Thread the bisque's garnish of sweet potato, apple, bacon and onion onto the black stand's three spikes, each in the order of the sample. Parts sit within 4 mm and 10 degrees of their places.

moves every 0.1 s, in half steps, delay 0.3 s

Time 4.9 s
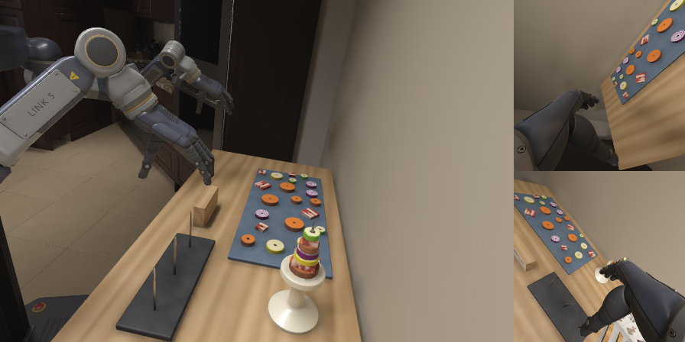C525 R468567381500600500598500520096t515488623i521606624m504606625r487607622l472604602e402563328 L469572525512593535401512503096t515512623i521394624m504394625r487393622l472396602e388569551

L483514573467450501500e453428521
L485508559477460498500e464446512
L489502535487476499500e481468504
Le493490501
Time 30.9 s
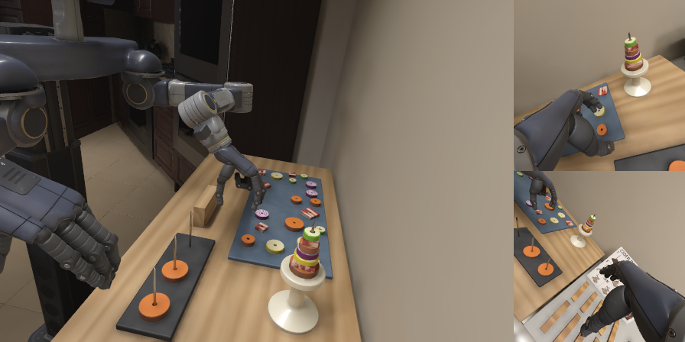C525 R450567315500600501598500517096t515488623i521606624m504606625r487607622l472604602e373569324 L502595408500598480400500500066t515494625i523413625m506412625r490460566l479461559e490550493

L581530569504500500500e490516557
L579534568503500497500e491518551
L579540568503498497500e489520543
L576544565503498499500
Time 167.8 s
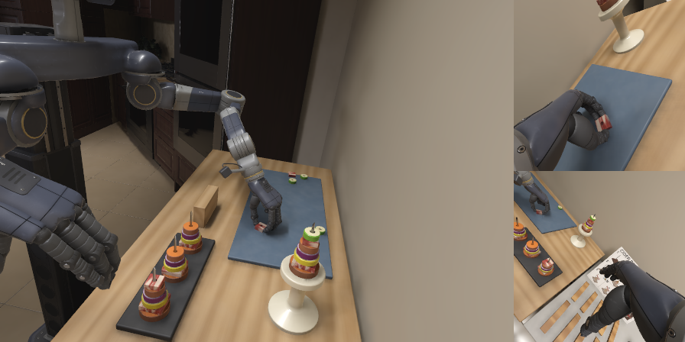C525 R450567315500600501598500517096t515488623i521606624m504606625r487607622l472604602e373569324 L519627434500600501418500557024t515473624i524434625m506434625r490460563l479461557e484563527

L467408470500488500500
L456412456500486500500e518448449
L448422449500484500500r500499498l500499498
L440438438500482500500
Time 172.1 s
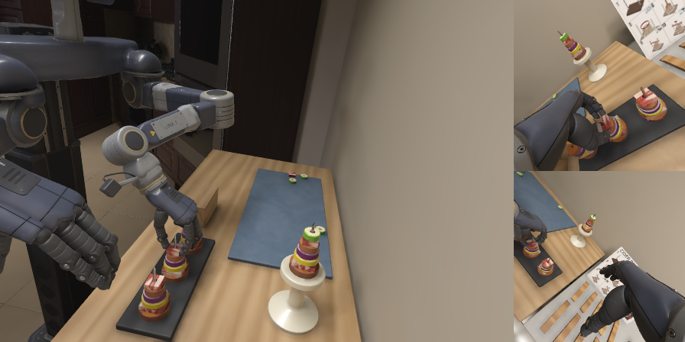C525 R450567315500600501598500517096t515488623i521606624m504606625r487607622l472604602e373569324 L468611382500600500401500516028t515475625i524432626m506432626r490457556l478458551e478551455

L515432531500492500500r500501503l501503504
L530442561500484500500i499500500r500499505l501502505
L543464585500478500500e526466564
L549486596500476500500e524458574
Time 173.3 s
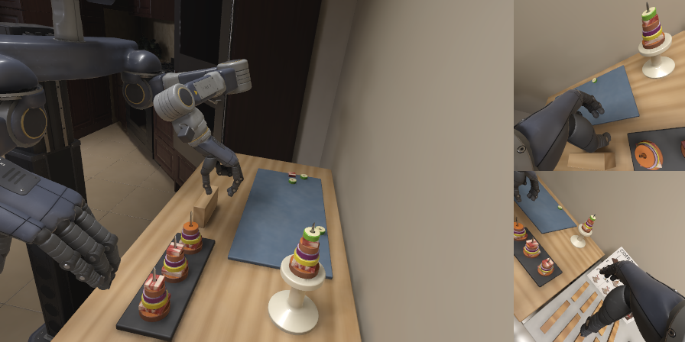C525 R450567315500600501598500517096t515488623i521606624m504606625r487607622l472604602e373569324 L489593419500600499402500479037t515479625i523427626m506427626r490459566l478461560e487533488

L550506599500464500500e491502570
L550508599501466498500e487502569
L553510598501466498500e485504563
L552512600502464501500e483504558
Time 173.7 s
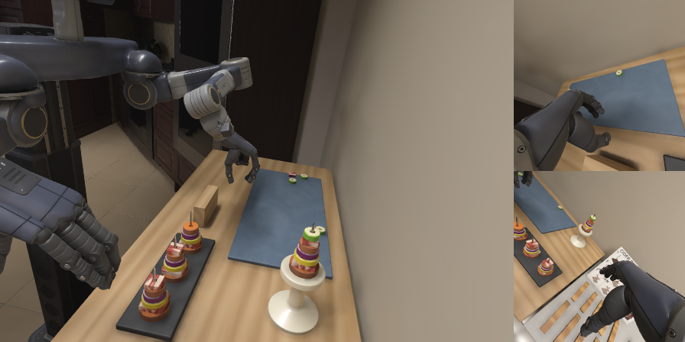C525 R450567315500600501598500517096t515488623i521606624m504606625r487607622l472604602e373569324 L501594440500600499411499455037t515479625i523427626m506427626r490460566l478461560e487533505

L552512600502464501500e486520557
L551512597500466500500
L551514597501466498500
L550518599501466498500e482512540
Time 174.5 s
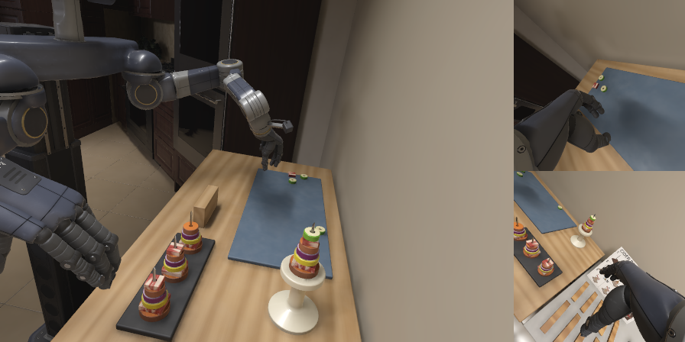C525 R450567315500600501598500517096t515488623i521606624m504606625r487607622l472604602e373569324 L526601485500600500448500415037t515479625i523427626m506427626r490460566l478461560e479538533

L549522596501470498500e495510511
L549524596500472500500e502522505
L550526594500474500500e504526502
L546530593501474498500e510528493
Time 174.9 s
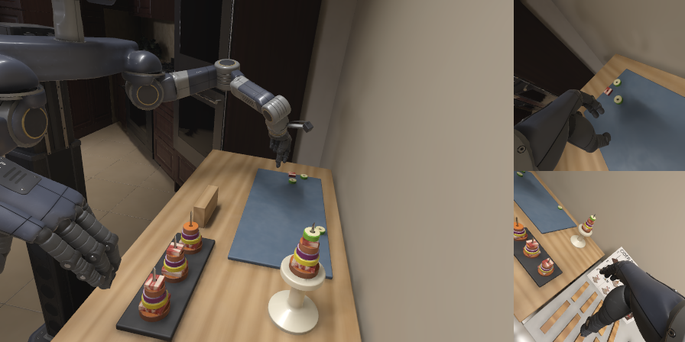C525 R450567315500600501598500517096t515488623i521606624m504606625r487607622l472604602e373569324 L536605503500600500467500406037t515479625i523427626m506427626r490460566l478461560e477540537

L542534582501478498500
L535540568501482498500
L523540543501488498500
L509534519501494498500
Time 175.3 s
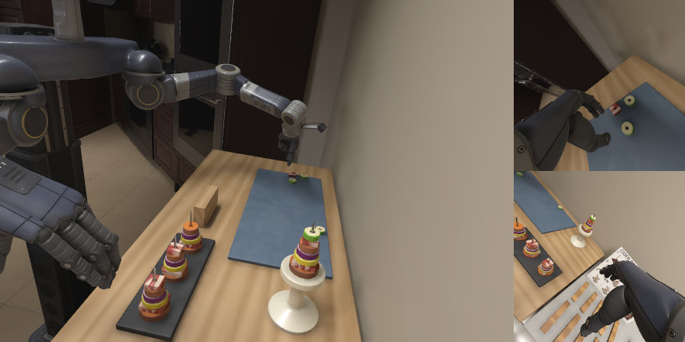C525 R450567315500600501598500517096t515488623i521606624m504606625r487607622l472604602e373569324 L548612526499600500490500401037t515479625i523427626m506427626r490460566l478461560e478546537

L501518507
hold
hold
hold
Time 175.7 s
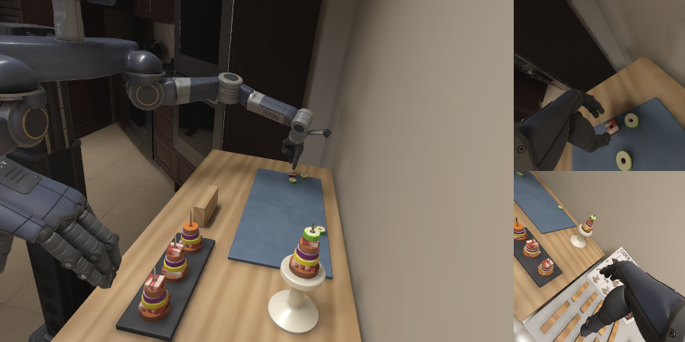C525 R450567315500600501598500517096t515488623i521606624m504606625r487607622l472604602e373569324 L553619533500600500497500400037t515479625i523427626m506427626r490460566l478461560e480551535

hold
L498500499
hold
L496502498
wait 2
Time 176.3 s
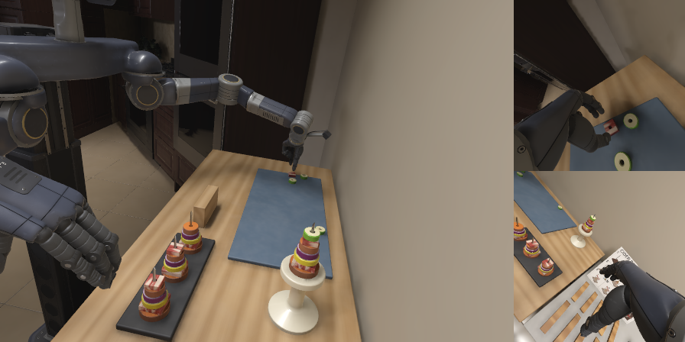C525 R450567315500600501598500517096t515488623i521606624m504606625r487607622l472604602e373569324 L553620534500600500497500400037t515479625i523427626m506427626r490460566l478461560e480552535

hold
L499520497500496500500t500494500i500507500m500506500
L500542496
L498544495500498500500t500494500i500507500m500506500
L498530499t500495500i500507500m500506500
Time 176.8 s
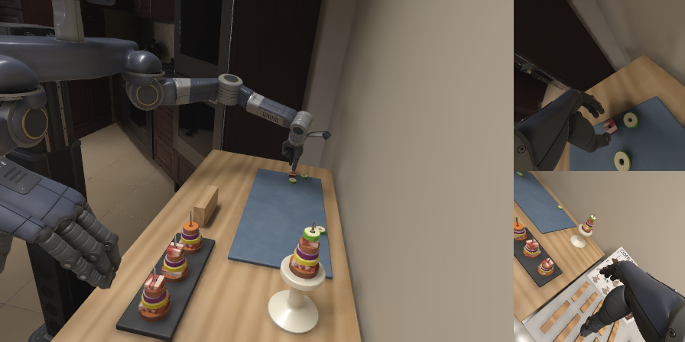C525 R450567315500600501598500517096t515488623i521606624m504606625r487607622l472604602e373569324 L552620533500600500497500400037t515479625i523427626m506427626r490460566l478461560e480552535

L497516501t500498500i500502500m500506500
Lt500495499i500503499m500502499l501500499
Lt501489497i500504498m500502498r500500497l501500497
L498502499t501488497
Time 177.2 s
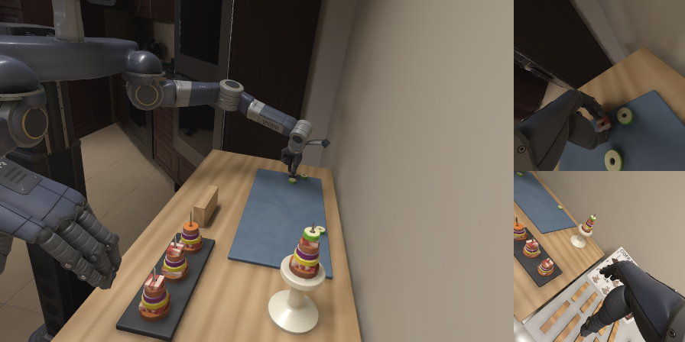C525 R450567315500600501598500517096t515488623i521606624m504606625r487607622l472604602e373569324 L553628532500600500500500400026t515475625i523434626m507433626r490460566l478461560e481557533

L497488501i499506498m499505498r500500497l501500497
L497470501r500500497l501500497
L492448494500504500500
L484436482500512500500r500500497l500500498
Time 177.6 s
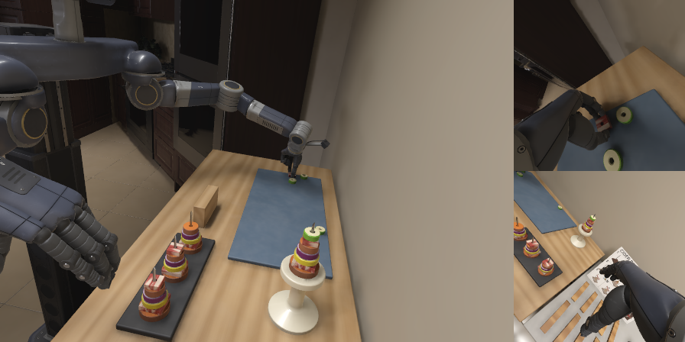C525 R450567315500600501598500517096t515488623i521606624m504606625r487607622l472604602e373569324 L553629532500600500499500400024t515473625i524434626m507434625r490460564l479461558e481558533

L471436457500520500500r500500497l500500498e487458518
L459442436500524500500e486458518
L450454421500528500500m500505499r500499497l500499498e488462512
L444464414499532502500e490470509
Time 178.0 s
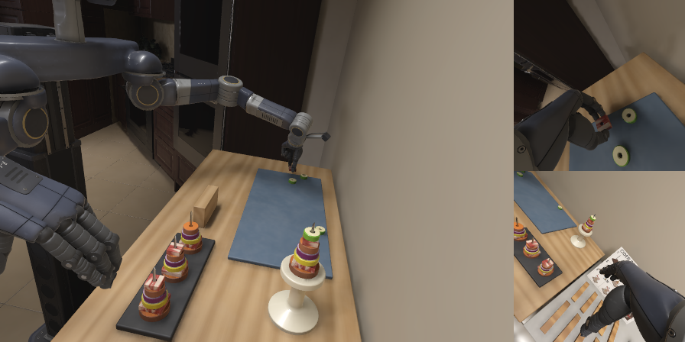C525 R450567315500600501598500517096t515488623i521606624m504606625r487607622l472604602e373569324 L551619530500600500495500400023t515473624i523435625m506434625r490460561l479461555e479552536

L442470413499532502500e495478502
L442470413500534500500e496476498
L443472411500536500500r499499499l500499499e501480492
L443474411499536502500e507496490
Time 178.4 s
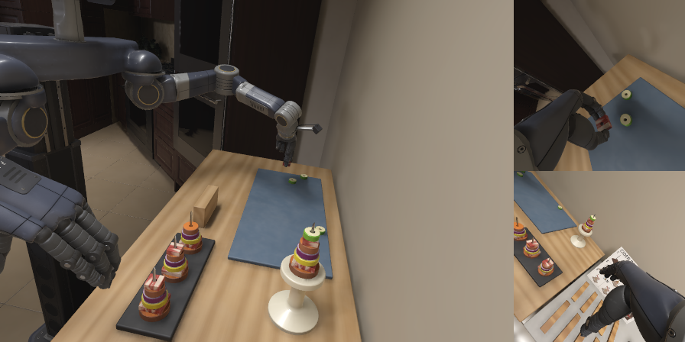C525 R450567315500600501598500517096t515488623i521606624m504606625r487607622l472604602e373569324 L541609514500600500474500403023t515473624i523435625m506434626r490459557l479460552e476544539

L445476412499536502500e511498485
L446480415499538502500r500498499l500499499e514506482
L445480416499538502500e516506479
L445482416499536502500e518496469
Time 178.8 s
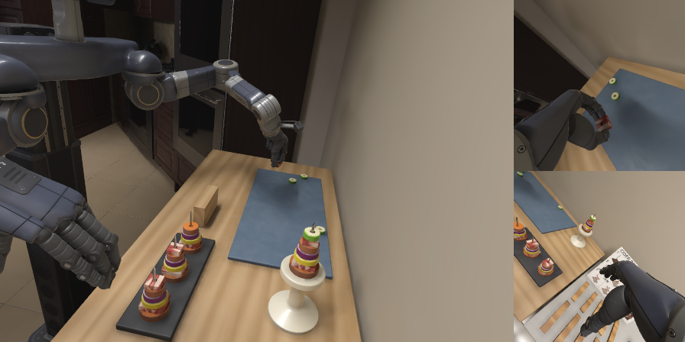C525 R450567315500600501598500517096t515488623i521606624m504606625r487607622l472604602e373569324 L529603495500600501450501413023t515473624i523435625m506434626r490459556l478459551e476540538

L445484416500536500500e519486462
L445484416500538500500e518476455
L445486416497538501500e517478453
L446488415497538501500
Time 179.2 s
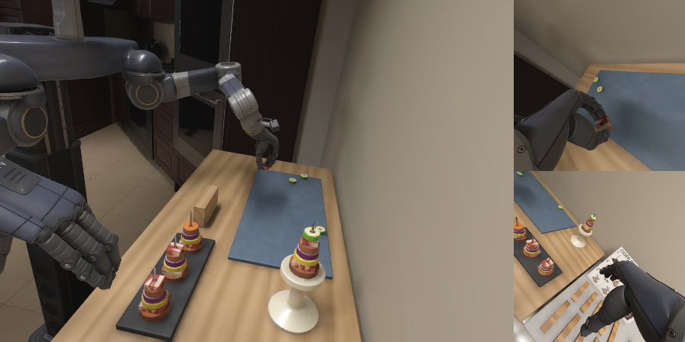C525 R450567315500600501598500517096t515488623i521606624m504606625r487607622l472604602e373569324 L515598474500600501426500433023t515473624i523435625m506434626r490457556l478458550e480539531

L444490414500538500500
L442492413500536500500e522498431
L443494411499536502500e518496429
L441496410499536502500e516498426
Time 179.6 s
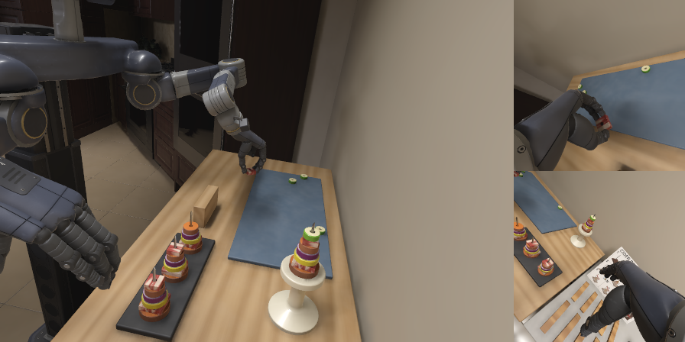C525 R450567315500600501598500517096t515488623i521606624m504606625r487607622l472604602e373569324 L505596458500600500411500454023t515473624i523435625m506434626r490457555l478458550e483536523

L441498410497534501500e513502422
L441498412498534499500e507502420
L441500412500532500500e504506417
L442500413500530500500e498504416
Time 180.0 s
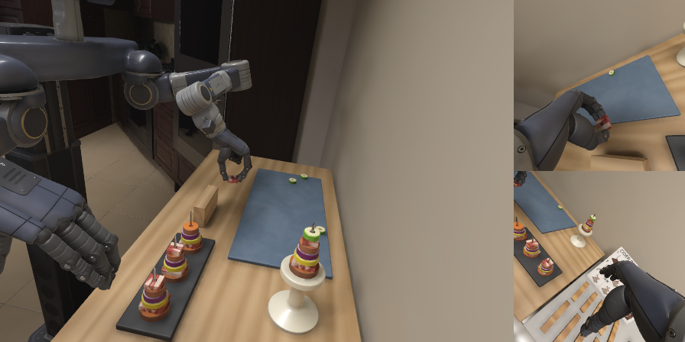C525 R450567315500600501598500517096t515488623i521606624m504606625r487607622l472604602e373569324 L492594438500600501402500480023t515473624i523435625m506434626r490457555l478458550e487535507

L448504420497526501500e493504422
L455506429497520501500e491508432
L467512450500514500500e492510448
L479516473500508500500
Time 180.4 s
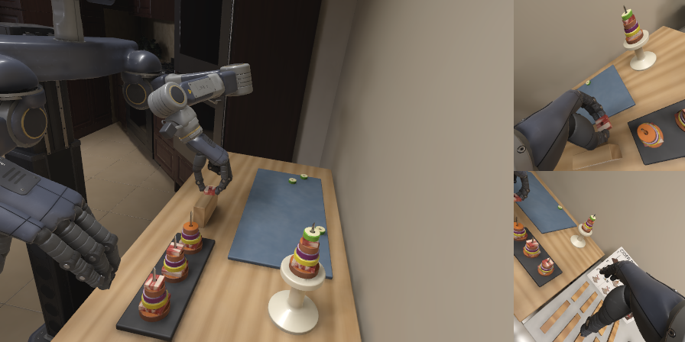C525 R450567315500600501598500517096t515488623i521606624m504606625r487607622l472604602e373569324 L480595418500600501400500504023t515473624i523435625m506434626r490457555l478458550e488536489

L490510489
hold
L498500504498500499500
hold
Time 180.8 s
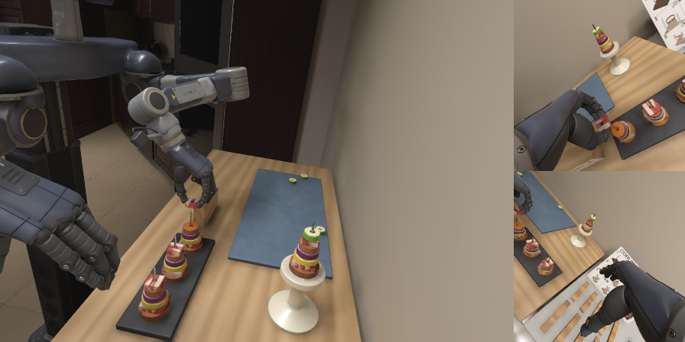C525 R450567315500600501598500517096t515488623i521606624m504606625r487607622l472604602e373569324 L472598406500600501401500515023t515473624i523435625m506434626r490457555l478458550e486538476

hold
hold
hold
L500498504
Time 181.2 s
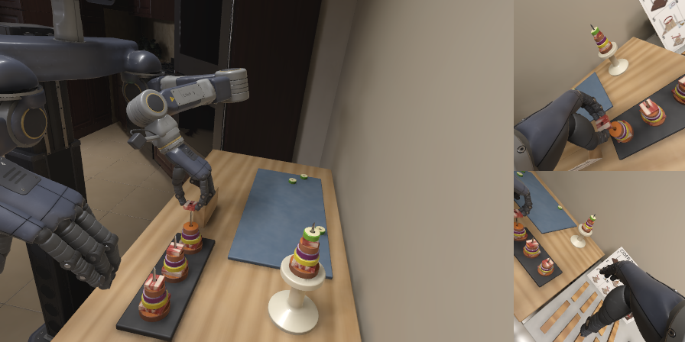C525 R450567315500600501598500517096t515488623i521606624m504606625r487607622l472604602e373569324 L472598406500600500401500515023t515473624i523435625m506434626r490457555l478458550e486538476

L499496506
hold
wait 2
L499506502
L501512503
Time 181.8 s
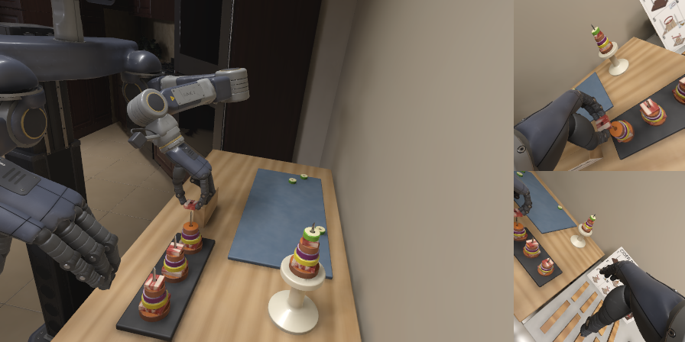C525 R450567315500600501598500517096t515488623i521606624m504606625r487607622l472604602e373569324 L472597406500600500401500515023t515473624i523435625m506434626r490457555l478458550e486538477

L501518503
L498524504
L498528504
L499532502
L499536502e501514494
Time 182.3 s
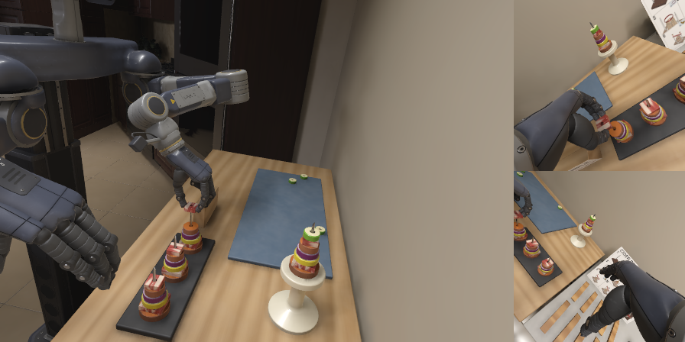C525 R450567315500600501598500517096t515488623i521606624m504606625r487607622l472604602e373569324 L472601406500600500401500515023t515473624i523435625m506434626r490457555l478458550e487540477

L497538503e501514494
L497528503
L499514502
hold
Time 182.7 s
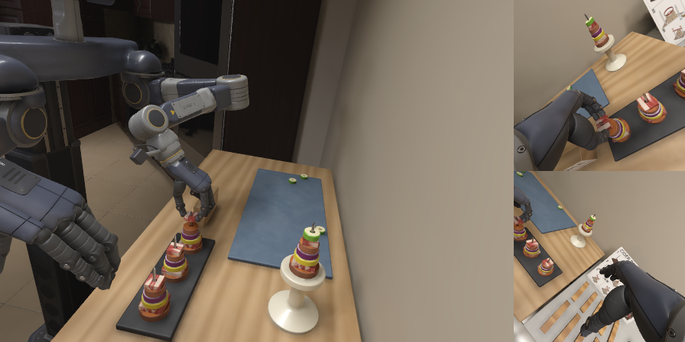C525 R450567315500600501598500517096t515488623i521606624m504606625r487607622l472604602e373569324 L472607406500600500401500515023t515473624i523435625m506434626r490457555l478458550e487543476

L498500504
hold
hold
L499500502t500492498i500504499m500504498
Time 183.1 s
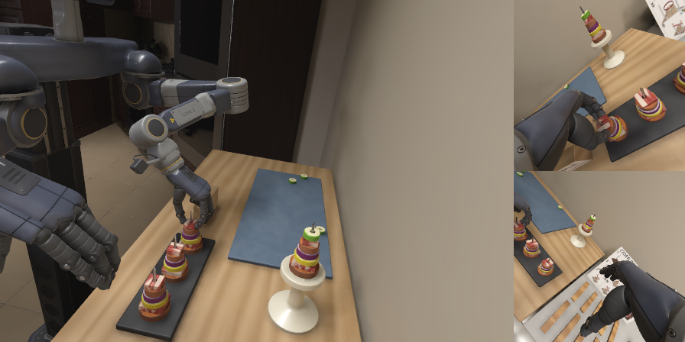C525 R450567315500600501598500517096t515488623i521606624m504606625r487607622l472604602e373569324 L472611406500600500401500515023t515473624i523435625m506434626r490457555l478458550e487545475

Lt500497500i500501500m500501500
Lt500501500i500499500m500499500
L499496502t500502500i500498500m500498500
L498484504t500503500i500497500m500497500
L498468504t500504500i500496500m500496500
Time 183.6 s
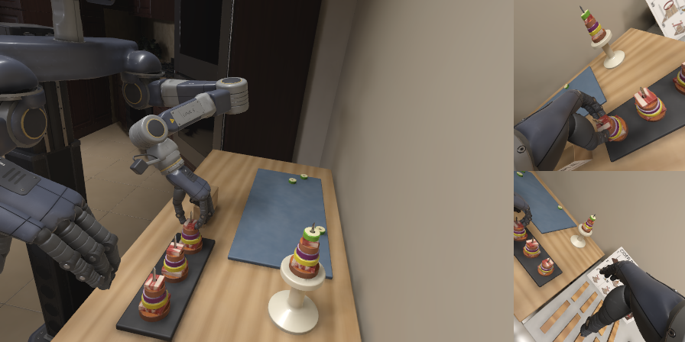C525 R450567315500600501598500517096t515488623i521606624m504606625r487607622l472604602e373569324 L472612406500600500401500515024t515474625i524435625m506434625r490457555l478458550e487545475

L498448504t500505500i500494500m500493500r500502504l500502504
L501432507m500495500l500501503e498464514
L517432530r500502507l501502506e501456542
L535442555r500500504l501501502
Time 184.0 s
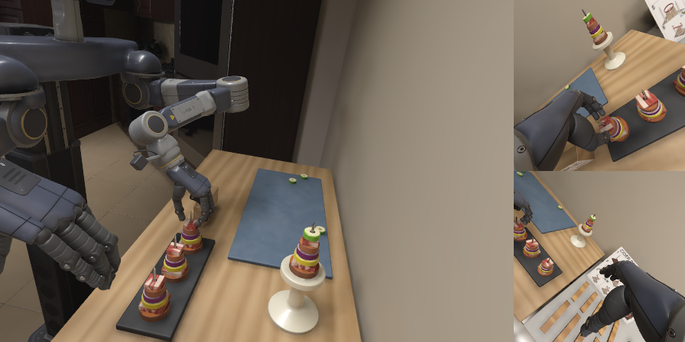C525 R450567315500600501598500517096t515488623i521606624m504606625r487607622l472604602e373569324 L472608406500600500401500515031t515477625i524431626m506431626r490457555l478458550e487544476

L551466577r500500503l501502503
L560488590r500500502l501501503e504496614
L561500593r500500502l500500504e496500621
L561500593r500500502l500500502e486506619
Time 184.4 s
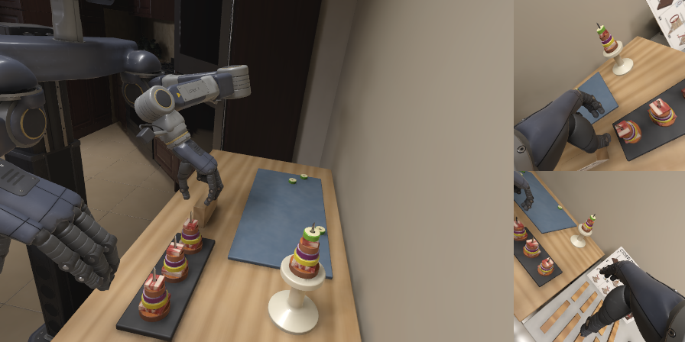C525 R449567315500600501598500517096t515488623i521606624m504606625r487607622l472604602e373569324 L476595412500600500401500515039t515481625i524427626m506426626r490459562l478460556e487536485

L560502592r500500502e477510617
L561504593e467512614
L561508593r500501501e461522607
L561508593e459548602
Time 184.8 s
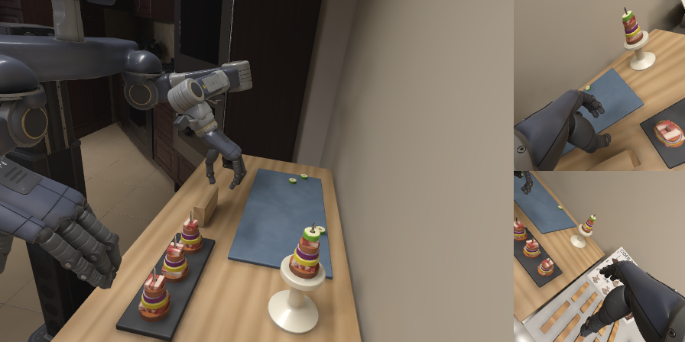C525 R450567315500600501598500517096t515488623i521606624m504606625r487607622l472604602e373569324 L490593431500600500401500515039t515481625i524427626m506426626r490459564l479461559e487536511

L561510593e454550589
L561512593e447534579
L561514593e445526570
L560516592e445522559
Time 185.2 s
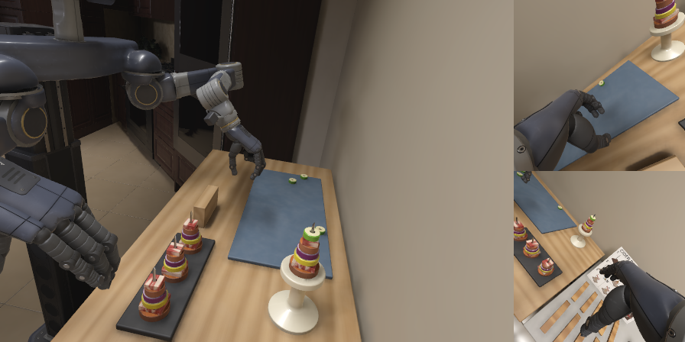C525 R450567315500600501598500517096t515488623i521606624m504606625r487607622l472604602e373569324 L504595451500600500401500516039t515481625i524427626m506426626r490460566l479461559e479542534

L560518590e449520550
L560520590
L560522590
L559526590e466524527
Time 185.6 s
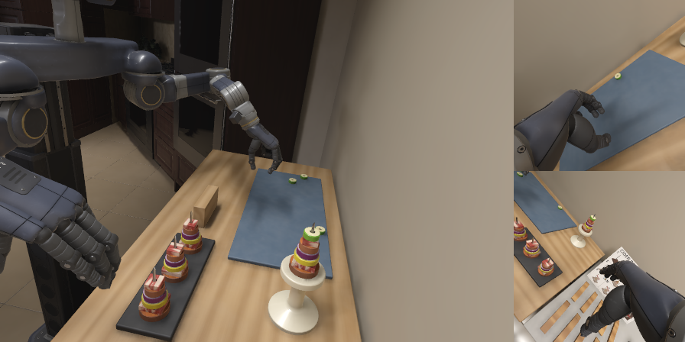C525 R450567315500600501598500517096t515488623i521606624m504606625r487607622l472604602e373569323 L518598470499600500401500515039t515481625i524427626m506426626r490460566l479461559e467548550

L559526590e474518519
L559528590e482522512
L558532587e491526505
L557534584e495526502
